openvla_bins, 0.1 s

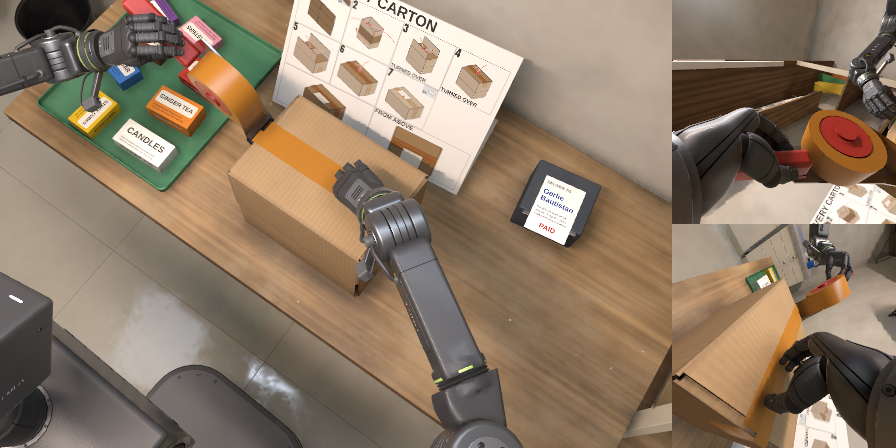R 42 -41 1041, 25 0 97, -76 -62 20, 42, tips 12 12 104, 17 67 105, 4 65 105, -11 66 102, -23 68 92. L -245 -267 1026, 95 -4 30, -30 6 95, 18, tips 8 -17 105, 17 -45 103, 3 -49 105, -10 -51 102, -23 -54 92. Base. Camera 1182, 0 -36 -93

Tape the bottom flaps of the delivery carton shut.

128 128 128 128 128 128 132 128 128 129 128 128 128 128 128 128 128 128 128 128 128 128 128 130 131 128 128 128 9 129 128 128 128 128 128 128 128 128 128 128 128 127 128 129 128 128 128
